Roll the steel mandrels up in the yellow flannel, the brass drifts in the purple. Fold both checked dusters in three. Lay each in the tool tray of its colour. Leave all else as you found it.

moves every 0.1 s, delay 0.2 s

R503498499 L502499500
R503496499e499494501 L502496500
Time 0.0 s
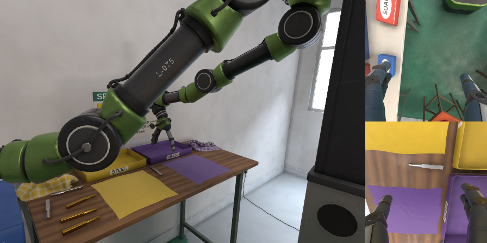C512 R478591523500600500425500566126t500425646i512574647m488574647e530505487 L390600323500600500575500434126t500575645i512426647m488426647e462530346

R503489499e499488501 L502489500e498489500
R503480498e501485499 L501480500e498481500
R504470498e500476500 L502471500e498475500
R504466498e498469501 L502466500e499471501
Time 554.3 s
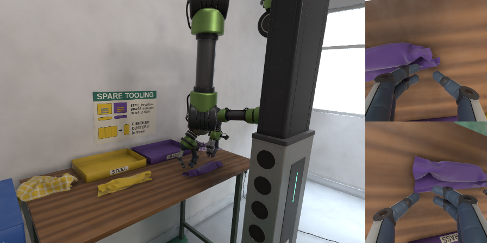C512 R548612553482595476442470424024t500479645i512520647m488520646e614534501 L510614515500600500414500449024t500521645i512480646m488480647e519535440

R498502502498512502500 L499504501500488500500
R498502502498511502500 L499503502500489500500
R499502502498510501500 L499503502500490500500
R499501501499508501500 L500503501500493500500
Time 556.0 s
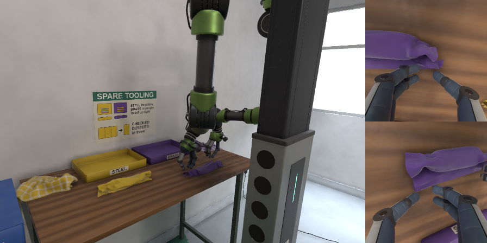C512 R546614554475594477430466438024t500479645i512520647m488520646e612534502 L510618515500600500426500433024t500521645i512480646m488480647e520535445

L500509496
L500506497
L500503498
hold
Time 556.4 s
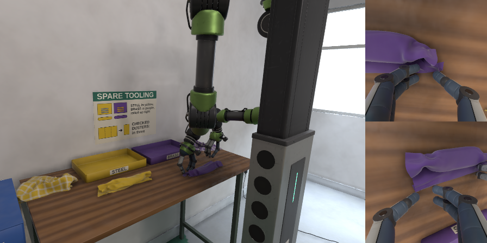C512 R546614554475594477430466438024t500479645i512520647m488520646e612534502 L509622514500600500426500433024t500521645i512480646m488480647e520535446

hold
hold
L501500500t500495500i500504500m500506500
L502500500
Lt500495500i500504500m500506500
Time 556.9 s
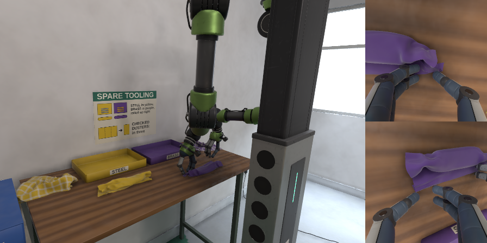C512 R546614554475594477430466438024t500479645i512520647m488520646e612534502 L509622514500600500426500433020t500519645i512481646m488482647e520535446

L502500500t500495500i500504500m500506499
L502500501t500495500i500504500m500506499
L503500501t500495500i500504500m500505500
Lt500495500i500504500m500505500
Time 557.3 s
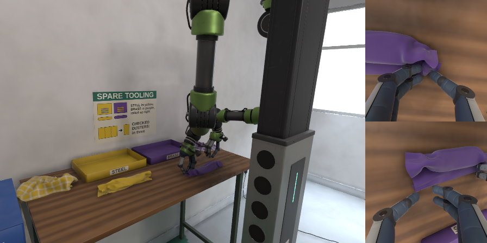C512 R546614554475594477430466438024t500479645i512520647m488520646e612534502 L510622515500600500426500433010t500514645i512485646m488488646e520535446

L502500500t500495500i500504500m500504500
Lt500495500i500504500m500505500
Lt500495500i500505500m500505500
Lt500495500i500505500m500505500
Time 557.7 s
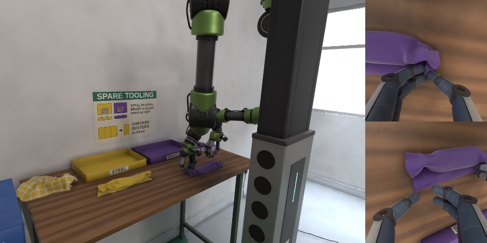C512 R546614554475594477430466438024t500479645i512520647m488520646e612534502 L511622515500600500426500433000t500508646i512489647m488493647e520535447

Lt500494500i500505500m500505500
L500501499i500506499m500505499
Lt500498499i500507500
Li500507499
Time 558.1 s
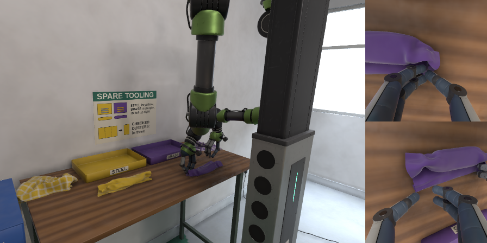C512 R546614554475594477430466437024t500479645i512520647m488520646e612534502 L511622515500600500426500433000t500506647i512492647m488495648e520535447

Lt500495498i500503498
Lt500485493i500509495m500510495
Lt500476487i500516492m500517491
L500501499501500500500t500472483i500521489m500521488
